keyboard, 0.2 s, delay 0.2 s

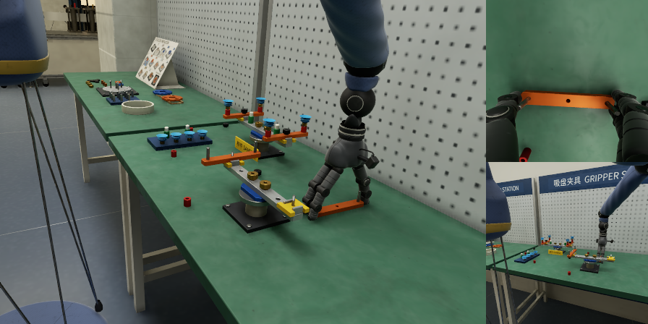R 270 427 803, 0 100 0, -89 0 -45, 152, tips 0 -92 176, 15 90 178, -15 90 178. Base. Camera 446, 2 38 92, 100 -6 0

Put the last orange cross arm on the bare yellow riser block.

> a2 r23 s2 x8
